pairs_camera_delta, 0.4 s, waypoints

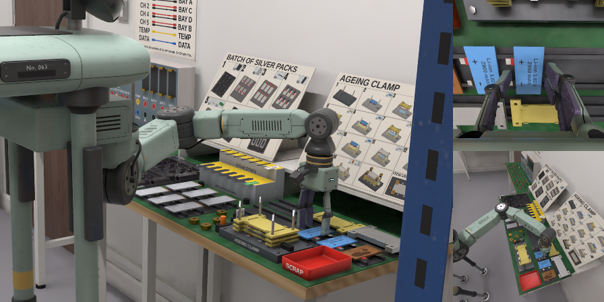R 213 175 1817, -4 97 23, -61 -21 76, 56. Base. Camera 1424, 4 -97 -23

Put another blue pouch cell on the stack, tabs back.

position x=+0 y=+6 z=+1 rotation rx=+0.0 ry=+0.0 rz=-0.1 | base forward=+1 left=-1 turn_left=+0.0
